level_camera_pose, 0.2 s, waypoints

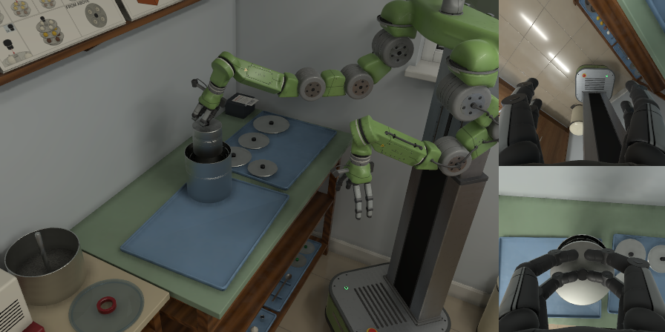R -166 860 1564, -37 91 17, 41 -1 91, 7, tips 19 -12 130, 18 11 130, -18 15 133, -18 -14 132. L 336 949 1212, 0 100 0, -27 0 96, 126, tips 18 74 147, 18 -74 147, -18 -74 147, -18 74 147. Base. Camera 1177, 0 56 83, 100 -1 0
R459715641463591517541499591007t500500500i500500500m500500500r500500500 L584737553500600500473500596126t500500500i500500500m500500500r500500500 B500500500

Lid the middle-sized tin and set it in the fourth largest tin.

R459720641463591517541499591006m500473477r500527477
